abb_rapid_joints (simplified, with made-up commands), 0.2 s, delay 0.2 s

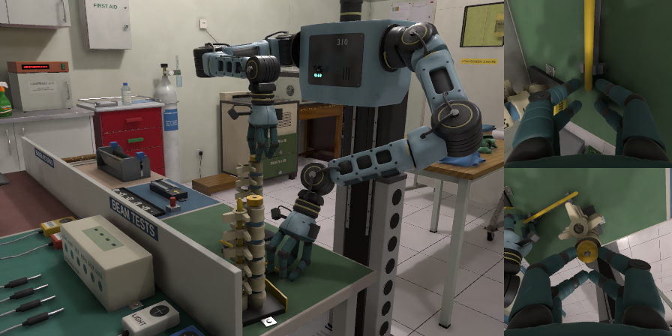R joints 83 22 -92 109 82 -88 -161, 378 -9 234, 0 0 -100, -37 -93 0, 23, tips 19 -20 130, 19 19 130, -19 8 126, -19 -7 126. L joints 39 45 -79 97 19 -56 73, 493 195 24, 50 2 -87, -87 -4 -50, 19, tips 19 18 131, 19 -17 131, -19 -17 131, -19 17 131. Torso joints 817. Base. Camera 1064 781 484, -61 -74 -26, -77 64 0
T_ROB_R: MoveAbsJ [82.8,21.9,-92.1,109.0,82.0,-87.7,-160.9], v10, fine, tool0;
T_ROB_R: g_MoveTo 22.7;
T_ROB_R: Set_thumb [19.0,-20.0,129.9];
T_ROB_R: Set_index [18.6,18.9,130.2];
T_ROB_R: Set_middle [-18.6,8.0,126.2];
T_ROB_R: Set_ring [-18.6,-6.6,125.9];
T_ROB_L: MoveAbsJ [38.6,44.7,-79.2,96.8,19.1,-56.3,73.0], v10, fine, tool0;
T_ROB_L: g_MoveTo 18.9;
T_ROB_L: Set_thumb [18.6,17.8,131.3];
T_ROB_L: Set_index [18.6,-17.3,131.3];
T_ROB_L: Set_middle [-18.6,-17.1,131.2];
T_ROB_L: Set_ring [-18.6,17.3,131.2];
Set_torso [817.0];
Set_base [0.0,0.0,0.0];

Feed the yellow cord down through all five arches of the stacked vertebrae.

T_ROB_R: MoveAbsJ [81.6,20.8,-90.6,107.6,81.1,-88.5,-136.6], v30, fine, tool0;
T_ROB_R: g_MoveTo 6.9;
T_ROB_R: Set_thumb [18.1,9.4,115.7];
T_ROB_R: Set_index [18.6,-21.5,104.1];
T_ROB_R: Set_middle [-18.6,-19.2,108.3];
T_ROB_R: Set_ring [-18.6,19.6,108.8];
T_ROB_L: MoveAbsJ [38.6,44.7,-79.2,96.9,19.0,-56.4,73.1], v10, fine, tool0;
T_ROB_L: g_MoveTo 19.1;
T_ROB_L: Set_index [18.6,-17.6,131.4];
T_ROB_L: Set_middle [-18.6,-17.4,131.3];
T_ROB_L: Set_ring [-18.6,17.7,131.3];
Set_base [0.0,-0.1,0.0];
